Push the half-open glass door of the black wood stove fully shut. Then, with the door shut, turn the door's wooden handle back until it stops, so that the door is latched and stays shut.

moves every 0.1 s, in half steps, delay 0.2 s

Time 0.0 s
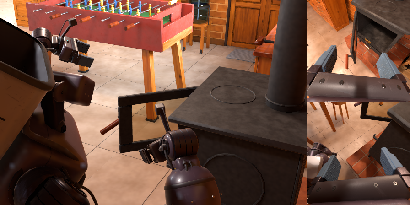C525 R504645483472556578585476547094e528686392 L440615595584542534528520406094e340658574

hold
L499506504497500500500
L499516510496500499500
L498532523490502499500
L496552534484504499500
L494570548479506500500
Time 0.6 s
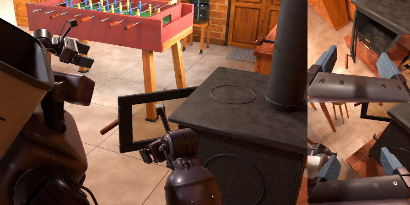C525 R504645483472556578585476547094e528686392 L439619597584543532528516405094e340660573

L492582557476506500500
L492588560475508501500
L492590560475510504500
L494592561475510504500
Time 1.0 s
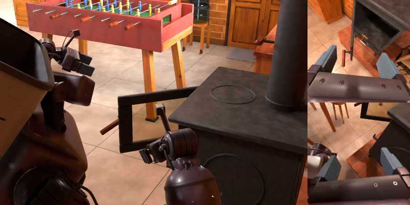C525 R504645483472556578585476547094e528686392 L438635608585548520523500403094e341669568

L494592561476510506500
L495594557475512507500
L496592555476514508500
L497594554475514510500
